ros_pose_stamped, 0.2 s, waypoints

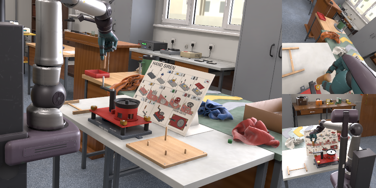R 436 256 281, 0 0 -100, 76 65 0, 9, tips 17 29 124, 16 61 126, 6 45 62, -10 43 56, -22 42 51. Base. Camera -405 -1067 489, 61 75 -23, 78 -61 8
pose: {position: {x: 0.4361, y: 0.2565, z: 0.2807}, orientation: {x: -0.419, y: -0.908, z: -0.001, w: 0.003}}
gripper: {position: 0.0086}
thumb: {thumb_x: 0.0166, thumb_y: 0.0292, thumb_z: 0.1241}
index: {index_x: 0.0160, index_y: 0.0608, index_z: 0.1260}
middle: {middle_x: 0.0064, middle_y: 0.0448, middle_z: 0.0622}
ring: {ring_x: -0.0103, ring_y: 0.0431, ring_z: 0.0560}
little: {little_x: -0.0219, little_y: 0.0419, little_z: 0.0511}
base: {forward: 0.0000, left: 0.0000, turn_left: 0.000}

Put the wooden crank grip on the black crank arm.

pose: {position: {x: 0.4370, y: 0.2561, z: 0.2665}, orientation: {x: -0.419, y: -0.908, z: -0.002, w: -0.005}}
gripper: {position: 0.0000}
thumb: {thumb_x: 0.0176, thumb_y: 0.0452, thumb_z: 0.1196}
index: {index_x: 0.0183, index_y: 0.0440, index_z: 0.1202}
middle: {middle_x: 0.0063, middle_y: 0.0444, middle_z: 0.0630}
ring: {ring_x: -0.0105, ring_y: 0.0425, ring_z: 0.0562}
little: {little_x: -0.0215, little_y: 0.0419, little_z: 0.0513}
base: {forward: 0.0000, left: 0.0001, turn_left: 0.000}
